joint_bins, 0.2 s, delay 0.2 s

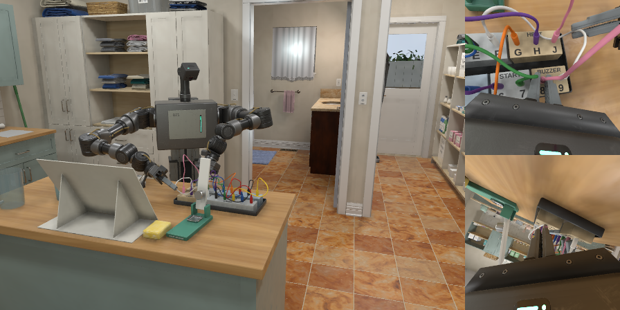R joints 74 44 -84 102 -24 -10 -139, 646 -117 70, 54 69 -47, -79 23 -57, 3. L joints 96 19 -103 96 -45 -11 113, 615 4 61, 38 -47 -80, -78 -62 -1, 10. Torso joints 717. Base. Camera 2258 -195 631, -95 20 -25, 21 98 0

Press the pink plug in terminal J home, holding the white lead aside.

128 128 128 128 128 128 128 9 128 128 128 128 128 128 128 50 128 128 128 128
